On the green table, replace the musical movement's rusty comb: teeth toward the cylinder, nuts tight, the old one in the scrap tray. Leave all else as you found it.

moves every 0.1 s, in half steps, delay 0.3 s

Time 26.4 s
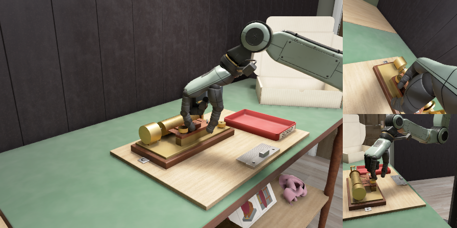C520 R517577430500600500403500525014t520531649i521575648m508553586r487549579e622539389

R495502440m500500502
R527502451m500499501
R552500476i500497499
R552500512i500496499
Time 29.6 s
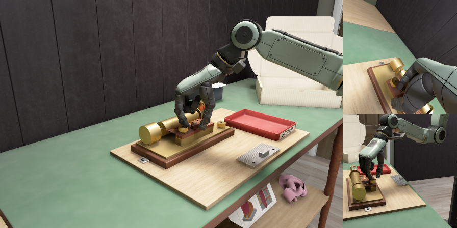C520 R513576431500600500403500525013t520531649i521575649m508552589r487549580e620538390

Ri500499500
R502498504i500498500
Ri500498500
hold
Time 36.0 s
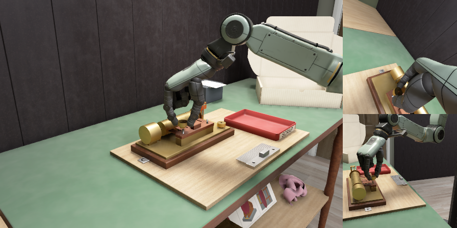C520 R507572427500600500403500523009t519537649i521576649m508554576r487551567e614537391

R465534454500484500500
R479546472498484500500
R493548489498484500500
R500542500500486502500
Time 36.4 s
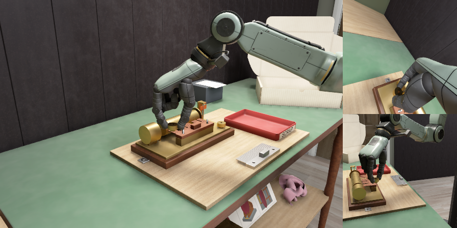C520 R499574416500600501401500511009t519537649i521576649m508554576r487551567e609535391

R502532502500490502500
R502522500
R500514500500498500500
R500508500
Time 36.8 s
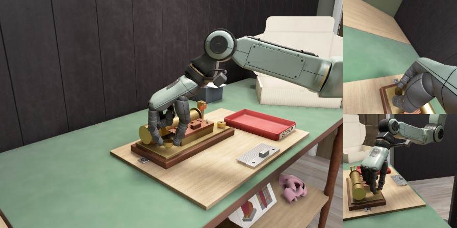C520 R498583415500600500400500501009t519537649i521576649m508554576r487551567e609535391

hold
hold
Rt501507498i501494499
Rt500502500i500498500
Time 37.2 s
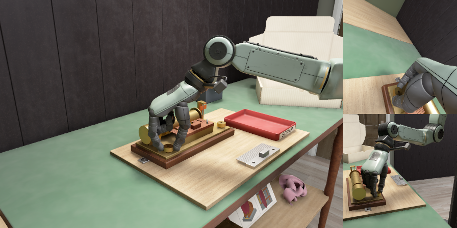C520 R498585415500600500400500500009t519537649i521576649m508554576r487551567e609535391

Rt500499500i500500499
Ri500500499
Rt500499500i500501500
R500496500t500499500
R500474500t500497500i499503500
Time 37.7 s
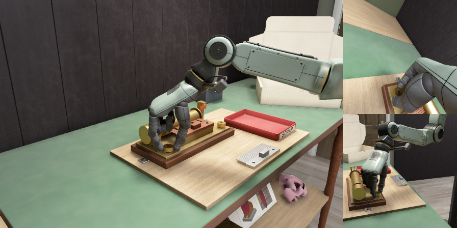C520 R498585415500600500400500500011t519535649i521577649m508554576r487551567e609535391

R502450500500498500500t500492500i499507500m500499503r500499504
R504440504506490501500i499507500m500499504r500499506
R511444509514480500500m500500507r500499507
R520456518520472502500t501498500m500500507r500499507
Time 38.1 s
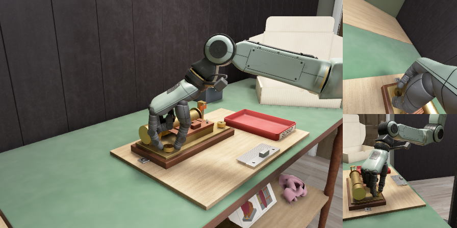C520 R498581415500600500400500500015t519533649i520579649m508554576r487551567e609535392

R529470529520468502500m500500507r500499506
R538486536521468504500m500500503r500499504
R540496538521470504500m500500503r500499502
R542502537521470506500
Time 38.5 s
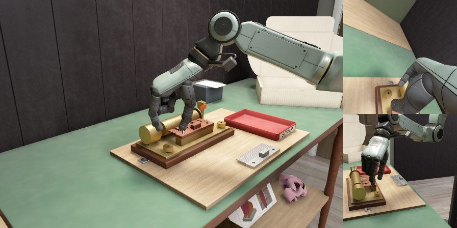C520 R500571417498600510401499487023t519527649i520586650m508553583r487550575e609535392

R540502538521468508500r500500501
R536506534519468508500m499500502
R534510530519468510500
R529514527519468512500
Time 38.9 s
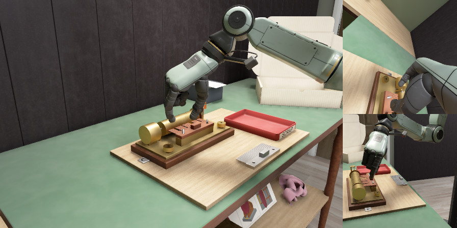C520 R510569427489596526408500460023t520527649i520586650m508553588r487548579e617537392

R524518519517470512500
R515524512513474511500
R509528507511478509500
R504528504507488505500
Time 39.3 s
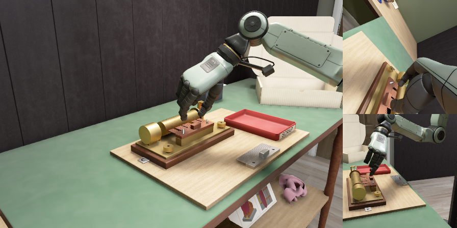C520 R516571434473590535421500439023t520527649i520586650m508553589r487549580e624539391

R502524500
R500514500
hold
hold
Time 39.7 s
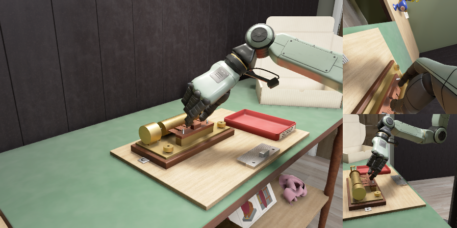C520 R518577435463586536429500430023t520527649i520586650m508553589r487549580e626539390

hold
Rt500504500i500498501
R500498500t500506500i500497501
Ri500495500
Rt500505500i501493500
